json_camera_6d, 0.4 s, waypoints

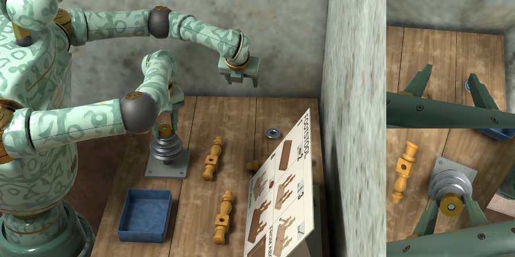R -79 2 1808, 5 79 61, -89 31 -34, 47. L 147 -140 1902, 17 39 91, 96 13 -24, 66. Base. Camera 1992, -5 -79 -61
{"right": {"position": [-0.079, 0.002, 1.808], "rotation": [0.457, 0.528, -0.715, -0.888, 0.313, -0.337], "gripper": 0.047}, "left": {"position": [0.147, -0.140, 1.902], "rotation": [0.212, -0.912, 0.351, 0.962, 0.132, -0.238], "gripper": 0.066}, "base": [0.000, 0.000, 0.000]}

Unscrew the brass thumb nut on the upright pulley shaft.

{"right": {"position": [-0.080, 0.002, 1.809], "rotation": [0.100, 0.606, -0.789, -0.994, 0.097, -0.052], "gripper": 0.024}, "left": {"position": [0.147, -0.140, 1.902], "rotation": [0.212, -0.912, 0.351, 0.962, 0.132, -0.238], "gripper": 0.066}, "base": [0.000, 0.000, 0.000]}
